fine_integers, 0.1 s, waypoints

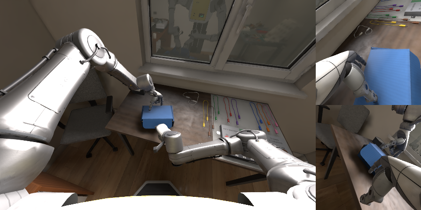R 444 -14 42, 10 0 -100, 93 37 9, 50, tips 11 5 134, 16 97 135, 6 47 80, -11 43 71. L 648 12 94, -32 13 -94, -64 70 31, 65, tips 10 2 134, 15 -111 134, 7 -47 80, -11 -44 71. Base. Head 0 49. Camera 134 -1 706, 66 0 -75, 0 -100 0
44439,-1430,4169,17211,25347,886,5025,1120,544,13390,1644,9712,13527,650,4666,7974,-1057,4331,7106,64791,1216,9360,10655,-26617,-3497,6523,989,248,13403,1542,-11072,13369,695,-4719,7985,-1078,-4363,7108,0,0,0,-11,8492

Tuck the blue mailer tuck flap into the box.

44433,-1466,4189,17275,25273,923,5269,1151,538,13393,1488,10350,13437,629,4698,7960,-1058,4331,7020,64807,1175,9358,10517,-26585,-3551,4852,1021,273,13420,1843,-9883,13669,696,-4720,7997,-1076,-4363,7119,-2,-15,-7,7,8494
